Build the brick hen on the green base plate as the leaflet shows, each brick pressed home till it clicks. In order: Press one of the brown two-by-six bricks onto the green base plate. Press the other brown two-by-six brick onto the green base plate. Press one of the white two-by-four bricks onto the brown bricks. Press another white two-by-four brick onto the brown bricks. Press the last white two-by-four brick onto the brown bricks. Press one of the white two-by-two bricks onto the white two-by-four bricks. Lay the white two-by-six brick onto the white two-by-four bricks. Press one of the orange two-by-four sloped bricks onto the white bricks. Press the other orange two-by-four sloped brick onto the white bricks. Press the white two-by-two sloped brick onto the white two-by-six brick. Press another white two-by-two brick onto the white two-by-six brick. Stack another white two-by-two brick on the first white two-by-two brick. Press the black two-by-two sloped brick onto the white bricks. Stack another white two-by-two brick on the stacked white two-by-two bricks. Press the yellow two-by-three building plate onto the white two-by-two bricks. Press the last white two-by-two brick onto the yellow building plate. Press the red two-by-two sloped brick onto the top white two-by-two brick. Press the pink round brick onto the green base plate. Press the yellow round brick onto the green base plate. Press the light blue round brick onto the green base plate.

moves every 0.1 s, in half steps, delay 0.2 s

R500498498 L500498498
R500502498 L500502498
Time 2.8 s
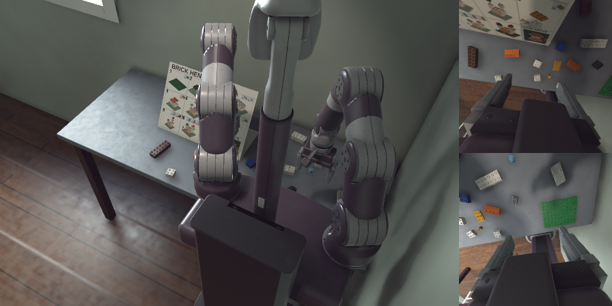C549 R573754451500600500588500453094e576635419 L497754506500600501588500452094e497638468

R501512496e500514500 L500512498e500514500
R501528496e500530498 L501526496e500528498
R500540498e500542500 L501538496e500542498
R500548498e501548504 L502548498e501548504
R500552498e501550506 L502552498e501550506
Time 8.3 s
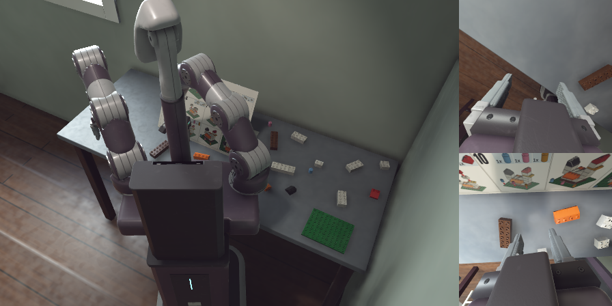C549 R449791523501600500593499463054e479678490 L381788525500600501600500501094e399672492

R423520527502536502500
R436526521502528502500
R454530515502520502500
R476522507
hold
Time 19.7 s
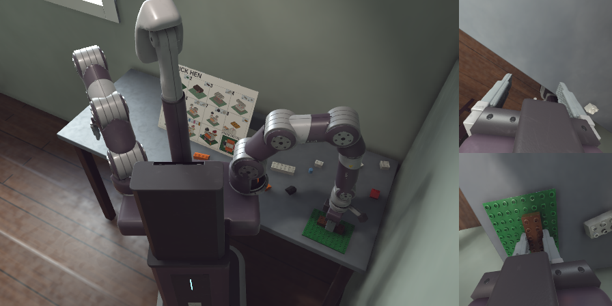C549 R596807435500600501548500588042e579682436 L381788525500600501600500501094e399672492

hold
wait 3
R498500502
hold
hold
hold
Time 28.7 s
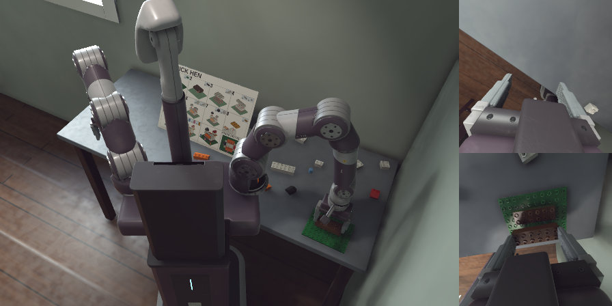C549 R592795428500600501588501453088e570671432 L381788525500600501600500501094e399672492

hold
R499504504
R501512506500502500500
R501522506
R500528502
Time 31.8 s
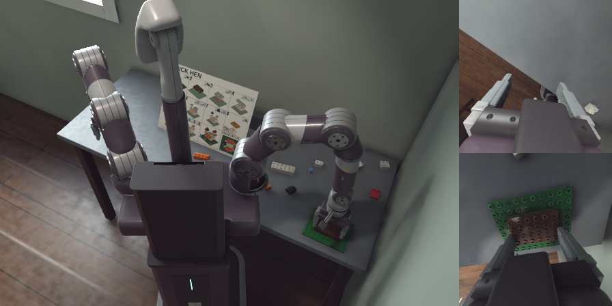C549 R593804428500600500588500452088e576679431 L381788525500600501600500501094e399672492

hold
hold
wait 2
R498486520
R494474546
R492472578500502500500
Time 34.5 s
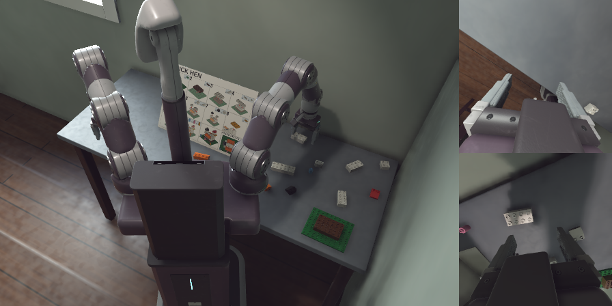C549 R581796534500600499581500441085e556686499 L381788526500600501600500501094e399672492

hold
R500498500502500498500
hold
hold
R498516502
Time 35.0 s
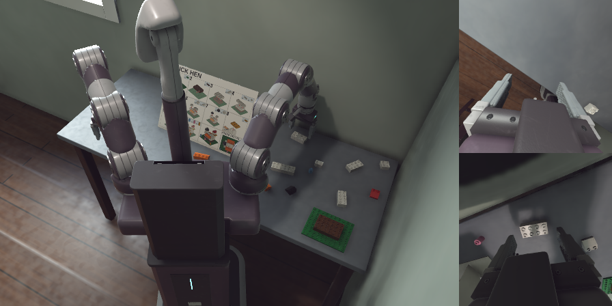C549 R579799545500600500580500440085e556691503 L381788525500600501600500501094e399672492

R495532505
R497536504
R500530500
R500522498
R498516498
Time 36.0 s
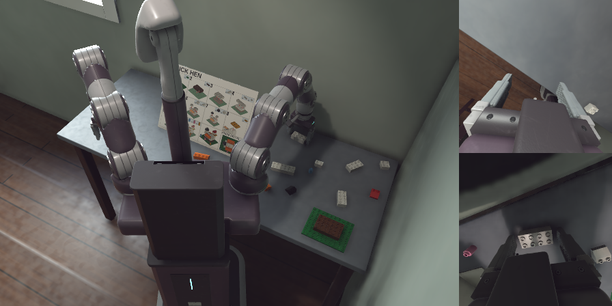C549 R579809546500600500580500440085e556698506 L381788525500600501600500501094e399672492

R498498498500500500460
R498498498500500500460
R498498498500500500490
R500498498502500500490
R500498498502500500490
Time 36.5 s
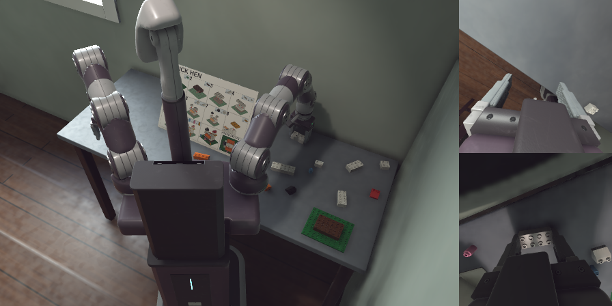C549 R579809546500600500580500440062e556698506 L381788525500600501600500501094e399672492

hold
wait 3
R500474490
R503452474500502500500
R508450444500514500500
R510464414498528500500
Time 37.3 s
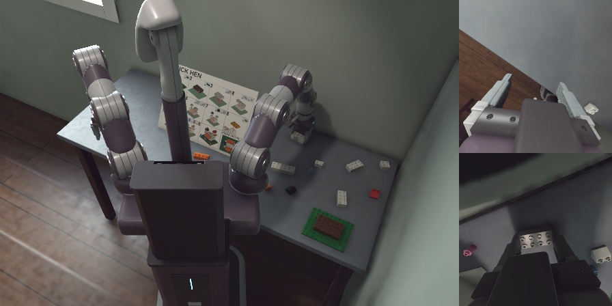C549 R579807545500600500580500440062e556697505 L381788526500600501600500501094e399672492

R511476398498538500500
R512482394498540502500
R513486397498538502500
R514486395498538500500e520462451 Le500500498
R512486394500538500500
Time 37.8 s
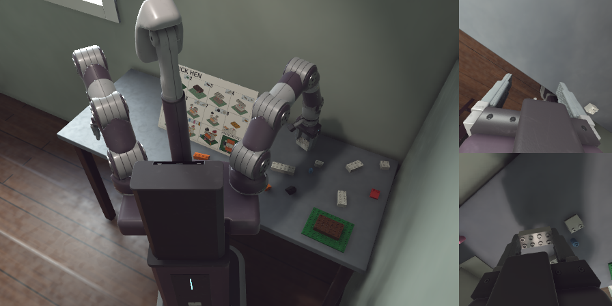C549 R582798525500600501563500423062e559683493 L381788525500600501600500501094e399672492

R512486394500538500500
R512488394498538500500
R514488395498540500500
R514490395498540500500
R514492393498538502500
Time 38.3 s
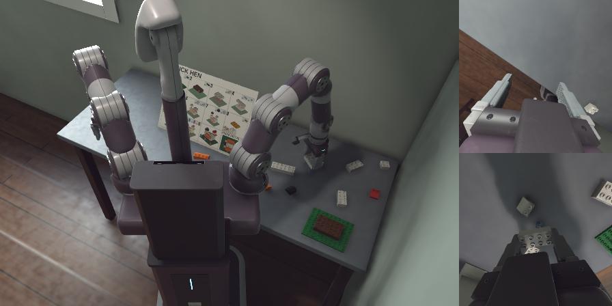C549 R585795498500600501534501406062e563674479 L381788525500600501600500501094e399672492

R514496393498538502500
R512498394498540500500
R512498394498538500500
R512498392498538500500
R514498393498538500500
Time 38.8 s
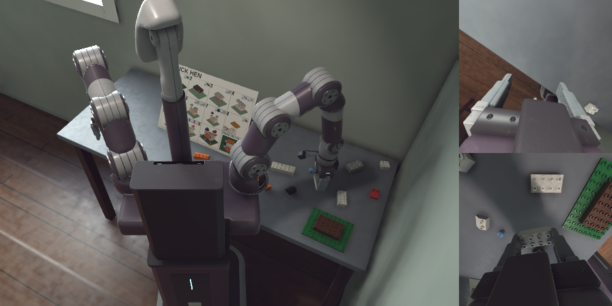C549 R589794471500600501499501400062e568670462 L381788525500600501600500501094e399672492

R514500395498540500500
R513500397498538500500
R511502398496536499500
R509510416496528499500
R508518440498518500500
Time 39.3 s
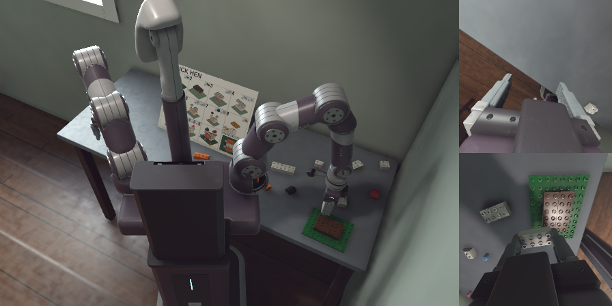C549 R593793445500600501466501406062e571670443 L381788525500600501600500501094e399672492

R505516466498510500500
hold
hold
hold
R497508504
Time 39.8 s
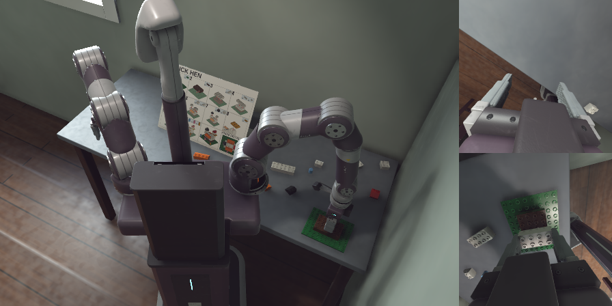C549 R595797431500600500452500412062e573673434 L381788525500600501600500501094e399672492

R496516507
R497518505500498500500
R500514502
R502510498
R502508498
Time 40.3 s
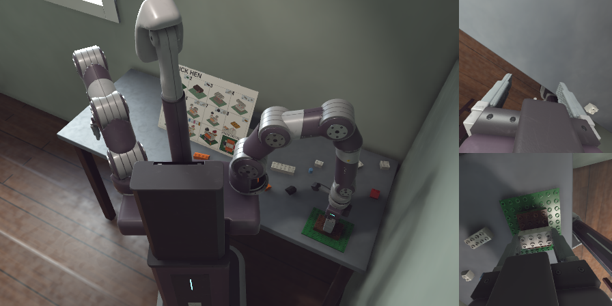C549 R594799432500600500452500412062e574675435 L381788525500600501600500501094e399672492

R500504500
R497500504
hold
R496502501
R496500497
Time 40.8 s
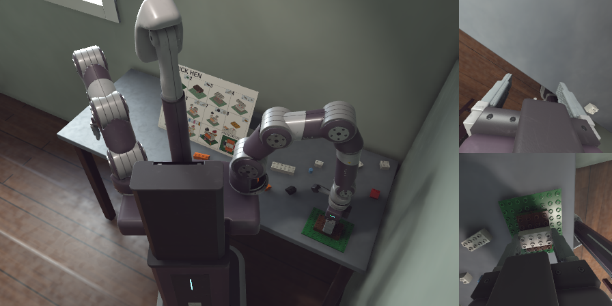C549 R594801432500600499452500412062e575676435 L381788525500600501600500501094e399672492

R499500496
R503500496
R504502499
R502508500
R500514500
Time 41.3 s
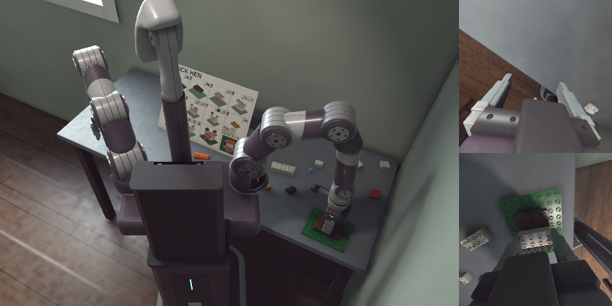C549 R594801432500600500452500412062e575677435 L381788525500600501600500501094e399672492

R500520500
R500524500
hold
hold
R500514500
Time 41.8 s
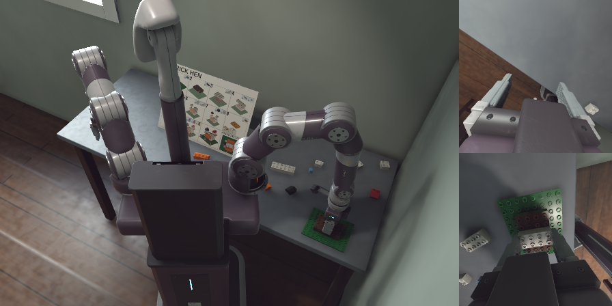C549 R594802432501600499452500412062e576678435 L381788525500600501600500501094e399672492

R500508500
R500504500
R500502500
hold
hold
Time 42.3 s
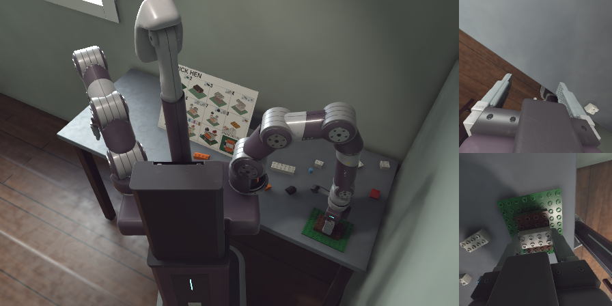C549 R594802432500600500452500412062e576677435 L381788525500600501600500501094e399672492

R498502500500500500513
hold
R500500500
hold
hold
hold
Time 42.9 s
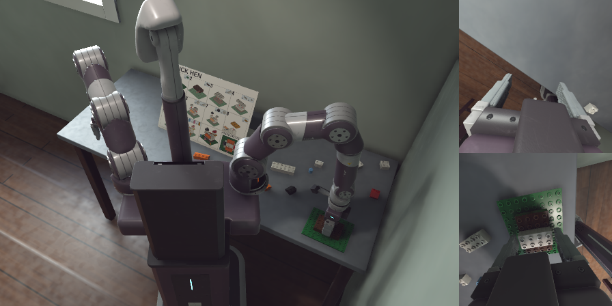C549 R594802432500600499452500412075e576678435 L381788525500600501600500501094e399672492

R504474511502502500500
R513452527502504500500
R531454558500512500500
R546472583500522500510
R555486599500526500500
R556492602502528500500
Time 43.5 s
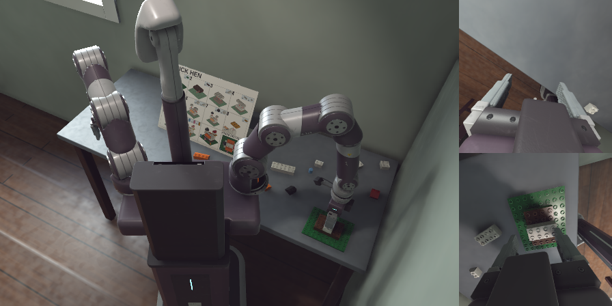C549 R597795438500600500449500414075e573673439 L381788525500600501600500501094e399672492

R556494602502528500500
R556494604502528498500
R556498604502528498500
R556502604502528498500
R556504604502528498500
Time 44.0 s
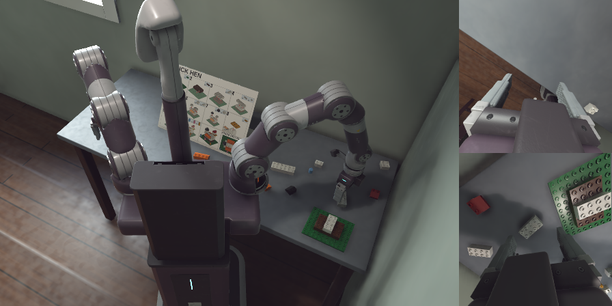C549 R612793465500600499430499429085e577676456 L381788525500600501600500501094e399672492

R556504602502528498500
R555506599502526498500
R552512595502526498500
R543520578502520498500
R531524556502514498500
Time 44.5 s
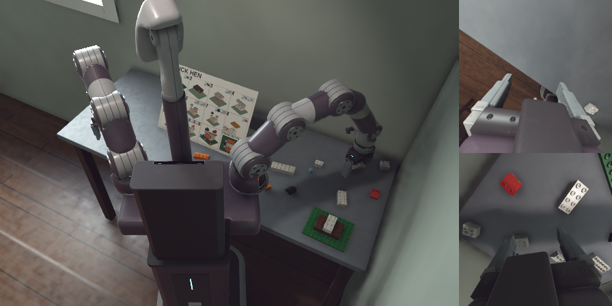C549 R624794489500600499415499447085e582687471 L381788525500600501600500501094e399672492

R517516528
R504506509
hold
hold
hold
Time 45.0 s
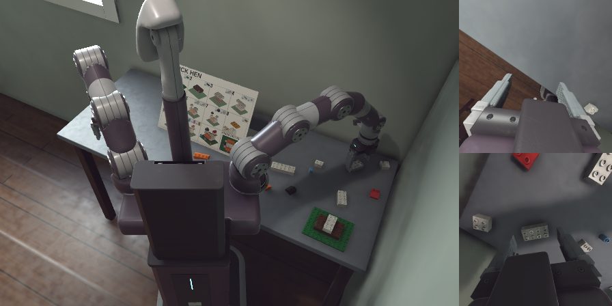C549 R632799504500600500409499458085e585698478 L381788525500600501600500501094e399672492

hold
R499514506
R497530514500498500500
R498536512
R499530504
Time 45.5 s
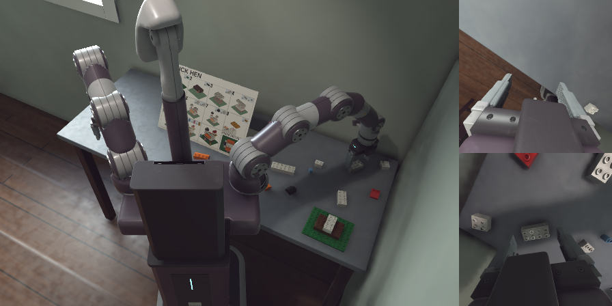C549 R632801505500600500409500458085e585699478 L381788525500600501600500501094e399672492

R498522498
R498516498
R498508498
R498504498
hold
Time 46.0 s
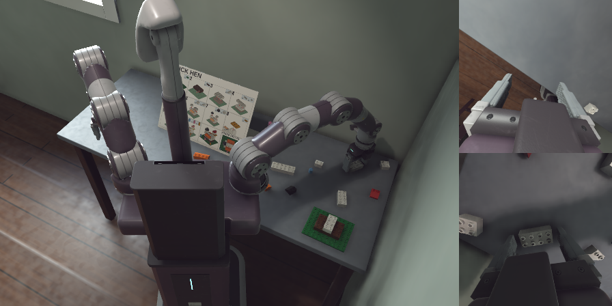C549 R632808506500600500410500457085e586705480 L381788525500600501600500501094e399672492

hold
R498496500500500500460
R498498500500500500460
R500498500500500500460
R500498498500500500490
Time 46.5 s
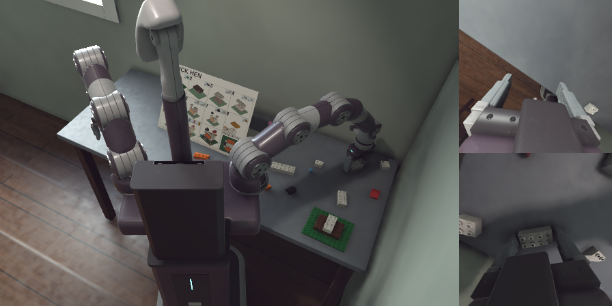C549 R632809506500600500410500457064e587706480 L381788525500600501600500501094e399672492

R498498498500500500490
R498498498500500500490
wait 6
R498498498
hold
hold
R494472491
R490448478500498500500
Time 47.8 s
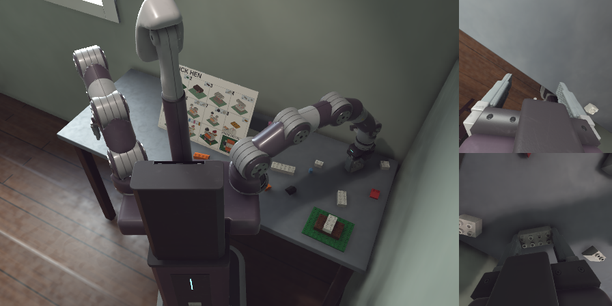C549 R632809506500600500410500457062e587706480 L381788525500600501600500501094e399672492

R480444449500490500500
R467456422500482500500
R460466406500478500500
R457474401500476502500
R458478399498476502500
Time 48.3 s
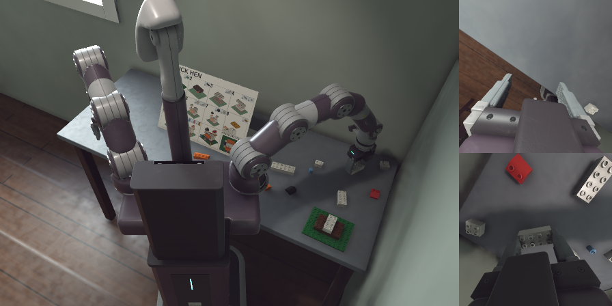C549 R628798494501600501414501450062e584693474 L381788525500600501600500501094e399672492

R458480399498476502500
R456482397498476502500
R458484399498476502500
R458486397498476502500
R458488397500476502500
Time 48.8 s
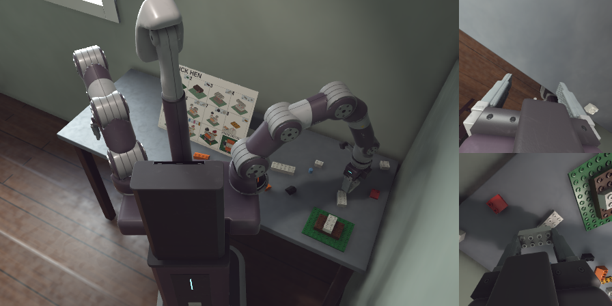C549 R617794469501600500426501432062e579680459 L381788525500600501600500501094e399672492

R458490397500476502500
R458492399498476502500
R459494402498476502500
R462498406498478500500
R469508424498482500500
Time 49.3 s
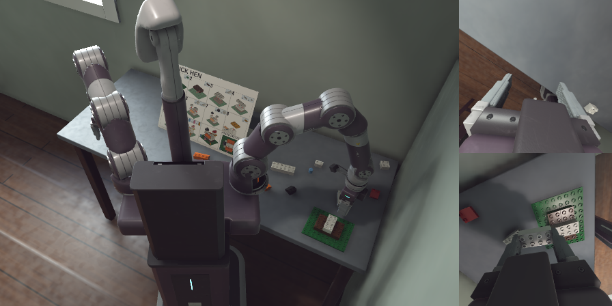C549 R608791445500600501441501419062e575673443 L381788525500600501600500501094e399672492

R477516446498488502500
R488514471
hold
R498500498
hold
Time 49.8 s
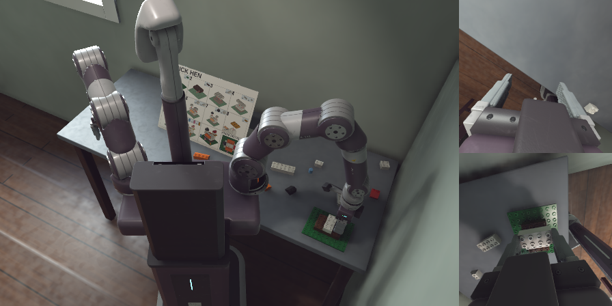C549 R602794428500600500452500412062e573673433 L381788525500600501600500501094e399672492

hold
R499504504
R501512506500502500500
R501522506
R500528502
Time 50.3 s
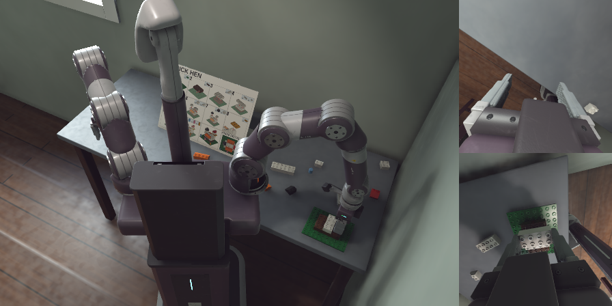C549 R602794429500600500452500412062e573673433 L381788525500600501600500501094e399672492

R498526502500500498500
R498516502
R497510504
R498508502
R498504500
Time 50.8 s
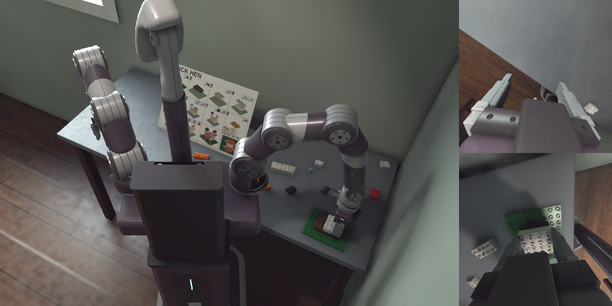C549 R601800429500600500452500412062e576678433 L381788525500600501600500501094e399672492

hold
R496500497
R497500495
hold
R502500500
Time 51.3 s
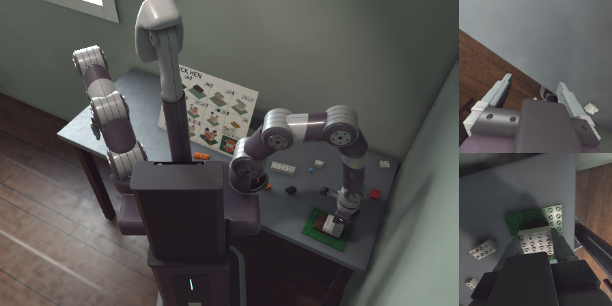C549 R601801429500600500452500412062e577678433 L381788525500600501600500501094e399672492

R502500502
R502502502
R500506500
R500514500
R500520500
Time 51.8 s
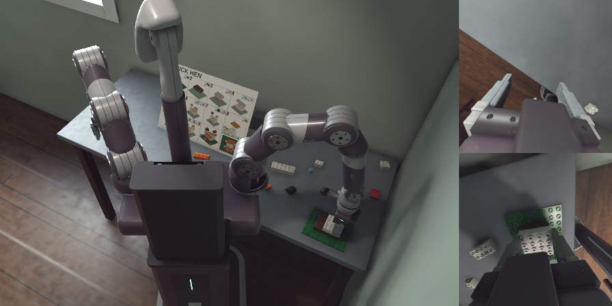C549 R601801429500600500452500413062e577678433 L381788525500600501600500501094e399672492

R500524500
hold
hold
R500512500
R500508500
R500504500
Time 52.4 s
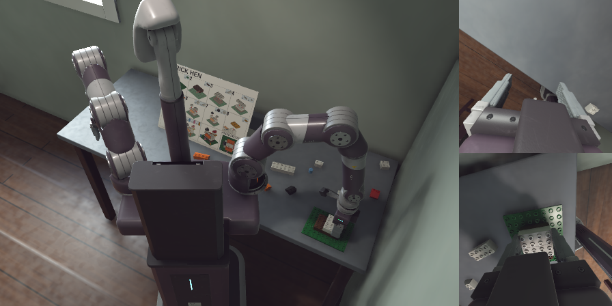C549 R601802429501600500452500412062e578679433 L381788525500600501600500501094e399672492

R500502500
hold
hold
R500500500500500502513
hold
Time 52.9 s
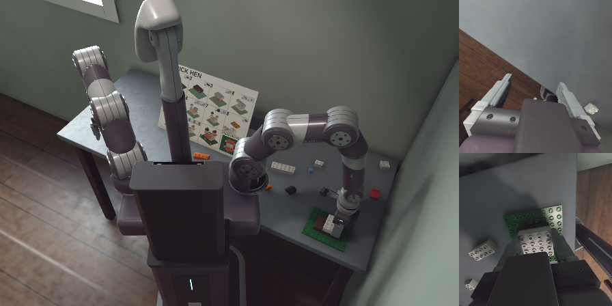C549 R601802429501600500452500413062e577679433 L381788525500600501600500501094e399672492

R500500498500500500500
hold
hold
hold
R501476506
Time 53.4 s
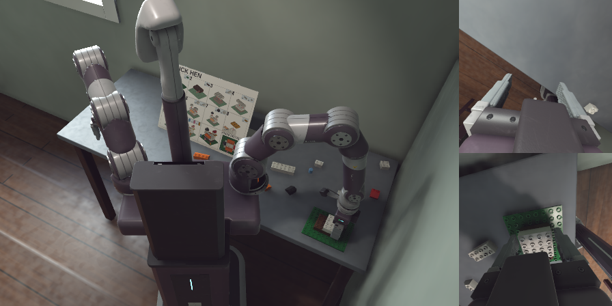C549 R601802429500600500452500413075e578679433 L381788525500600501600500501094e399672492

R505454517500498500500
R513456546500488500500
R519474574500478500510
R525490593500474500500
R529498598502472500500
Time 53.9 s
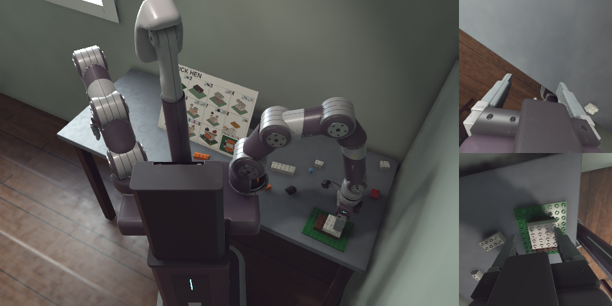C549 R603796434500600500454500411075e575674436 L381788525500600501600500501094e399672492

R527504598502472500500
R524506589502474500500
R518516569502480500500
R513524548502488500500
R507518524
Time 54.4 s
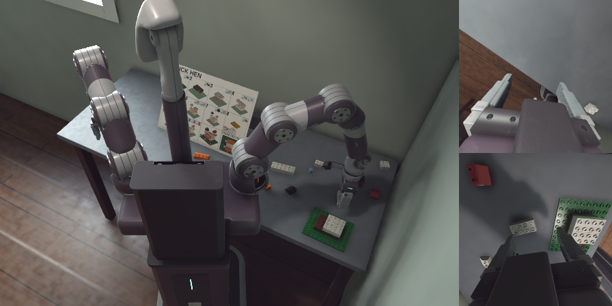C549 R609795458500600499477499403085e577676452 L381788525500600501600500501094e399672492

R502506509502498498500
hold
hold
R500516500
R502532502500498500500
